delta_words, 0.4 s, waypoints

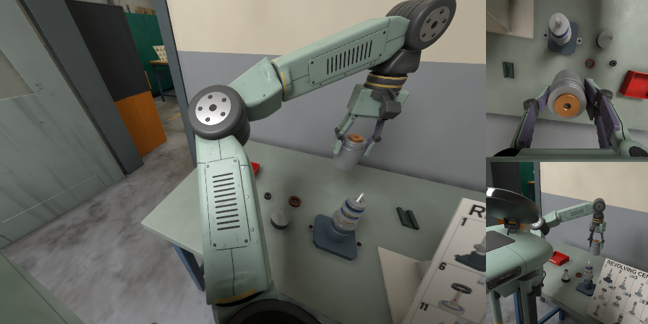R 286 236 358, 0 100 0, -96 0 27, 58. Base. Camera 480, 0 62 78, 100 0 0

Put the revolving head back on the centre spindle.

R left 12 up 35 near 91 ccw 4 close 12
